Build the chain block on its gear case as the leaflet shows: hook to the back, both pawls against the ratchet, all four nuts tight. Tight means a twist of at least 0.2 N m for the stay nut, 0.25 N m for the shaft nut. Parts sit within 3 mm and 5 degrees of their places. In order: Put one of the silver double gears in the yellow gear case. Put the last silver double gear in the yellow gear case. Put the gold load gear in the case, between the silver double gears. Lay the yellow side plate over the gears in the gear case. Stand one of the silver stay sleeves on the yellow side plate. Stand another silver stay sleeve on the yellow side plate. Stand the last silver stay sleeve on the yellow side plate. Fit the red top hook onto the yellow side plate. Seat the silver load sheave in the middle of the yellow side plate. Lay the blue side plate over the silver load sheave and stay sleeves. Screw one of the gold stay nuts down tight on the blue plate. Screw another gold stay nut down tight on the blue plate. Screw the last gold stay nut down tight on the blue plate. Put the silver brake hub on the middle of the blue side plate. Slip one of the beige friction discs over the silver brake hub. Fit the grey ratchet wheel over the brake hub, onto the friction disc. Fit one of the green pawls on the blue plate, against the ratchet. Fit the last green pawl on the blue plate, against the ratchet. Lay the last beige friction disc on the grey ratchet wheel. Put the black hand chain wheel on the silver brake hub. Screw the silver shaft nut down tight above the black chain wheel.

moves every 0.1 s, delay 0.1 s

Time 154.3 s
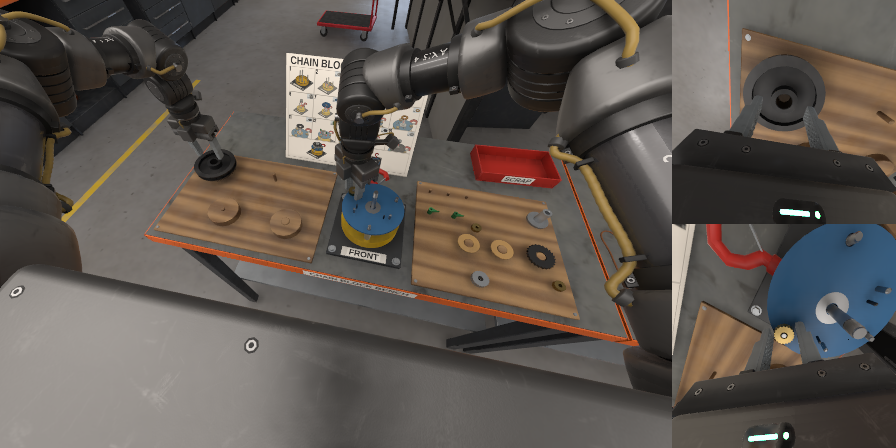C558 R512622351501600500572500430033e556523318 L402629392500600500598500479058e395538334

R500500499500441500500e501502501
R500499500500442500500
R501500500500442500500e500499500
R500499500500441500500e502501500
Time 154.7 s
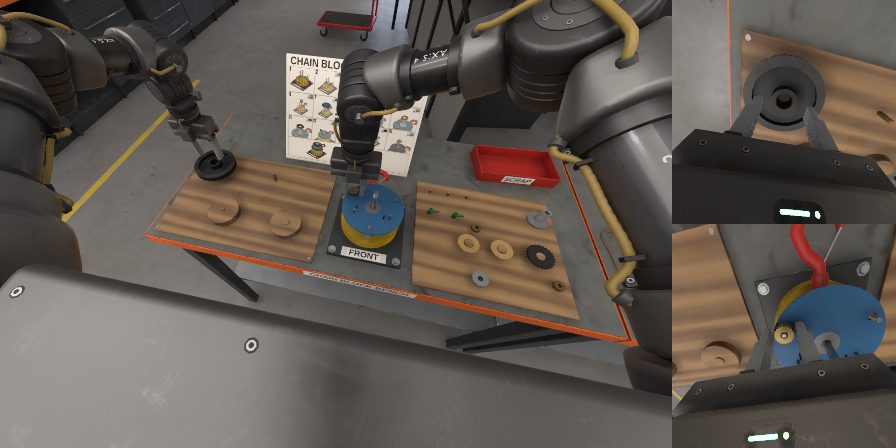C558 R512623351501600500600499504033e556522318 L402629392500600499598500479058e395538334

R500500499499441500500e501501500
R500500500499441500500e499498499
R500500500500442500500e501500500
R500500500500442500500e502503501
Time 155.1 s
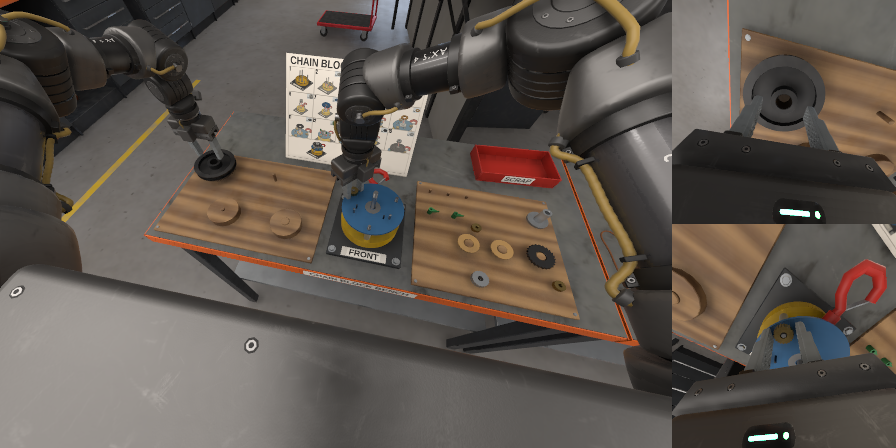C558 R512622351500600500566500575033e556522318 L402629392500600500598500479058e395538334

R500500500500441500500e500500500
R501500500500441500500e500499500
R501500500500441500500e501500500
R500499499500445500482e500500500
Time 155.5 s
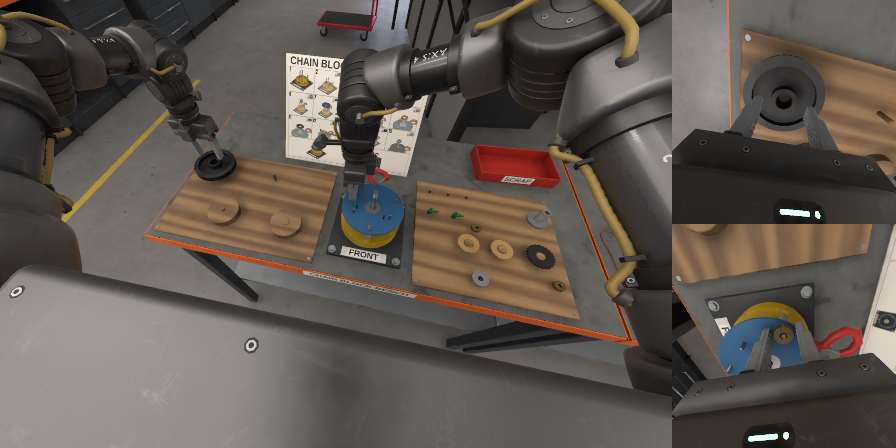C558 R512623351500600500492500600033e557523318 L402629392500600499598500479058e395538334

R500499500500463500500
R500499500500482500500
hold
hold
